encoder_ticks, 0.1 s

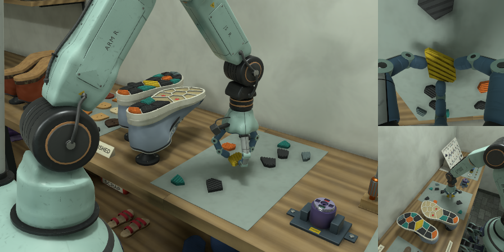R joints 10 19 114 3 36 -68, 409 -75 46, 0 0 -100, 56 83 0, 44, tips 0 -31 134, 26 15 133, -24 13 132. Torso joints 184. Base. Camera -301 -620 542, 63 66 -41, 72 -70 0
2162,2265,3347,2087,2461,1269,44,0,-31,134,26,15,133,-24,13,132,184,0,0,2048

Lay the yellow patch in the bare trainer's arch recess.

2123,2200,3351,2072,2520,1168,29,0,-26,131,16,9,128,-17,10,129,184,0,0,2048
